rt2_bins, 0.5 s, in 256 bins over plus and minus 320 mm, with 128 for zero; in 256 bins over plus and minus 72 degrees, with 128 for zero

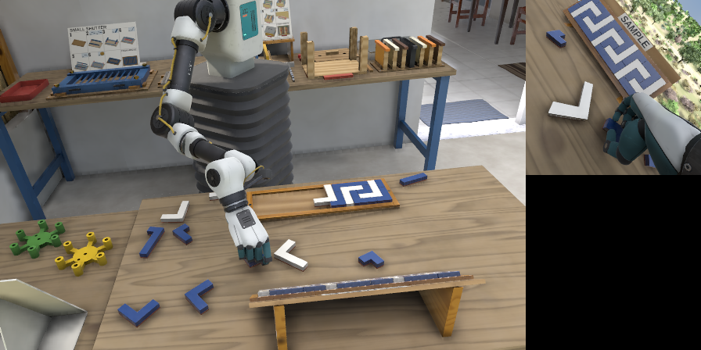R 457 -545 848, 0 0 -100, 91 -42 0, 8, tips 18 30 107, 18 62 108, 6 44 69, -10 41 61, -21 40 55. Base. Camera 940 -1109 1536, -53 67 -52, 81 58 -8

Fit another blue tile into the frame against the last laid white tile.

0 127 179 136 128 127 172 255 128 128 128 128 128 128 128 128 127 128 128 127 128 128 127 128 128 128
